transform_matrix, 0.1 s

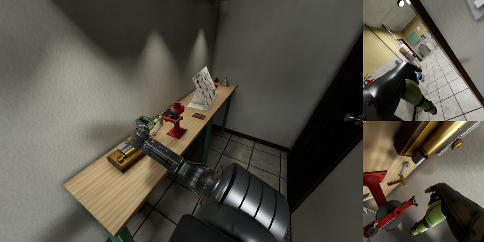R 528 -571 184, 4 -99 11, 88 -2 -48, 72, tips 15 -12 123, 16 106 124, 6 43 74, -10 40 66, -21 39 60. L 533 333 343, 46 1 -89, -89 -1 -46, 72, tips 15 13 123, 15 -106 124, 6 -43 74, -10 -40 66, -22 -39 59. Base. Head -60 34. Camera 67 -77 613, 41 -72 -56, -87 -50 0
right matrix: -0.476 0.879 0.039 0.528 -0.119 -0.020 -0.993 -0.571 -0.871 -0.477 0.114 0.184; gripper: 0.072; thumb: 0.015 -0.012 0.123; index: 0.016 0.106 0.124; middle: 0.006 0.043 0.074; ring: -0.010 0.040 0.066; little: -0.021 0.039 0.060
left matrix: 0.009 -0.887 0.461 0.533 -1.000 -0.008 0.006 0.333 -0.002 -0.461 -0.887 0.343; gripper: 0.072; thumb: 0.015 0.013 0.123; index: 0.015 -0.106 0.124; middle: 0.006 -0.043 0.074; ring: -0.010 -0.040 0.066; little: -0.022 -0.039 0.059
base: 0.000 0.000 0.000
head: -1.048 0.594

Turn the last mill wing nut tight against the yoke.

right matrix: -0.577 0.816 0.024 0.526 -0.068 -0.019 -0.997 -0.573 -0.814 -0.577 0.067 0.184; ring: -0.010 0.040 0.065
left matrix: 0.009 -0.887 0.461 0.533 -1.000 -0.008 0.006 0.333 -0.001 -0.461 -0.887 0.343; index: 0.015 -0.107 0.123; middle: 0.006 -0.044 0.073; little: -0.021 -0.039 0.060
head: -1.047 0.594
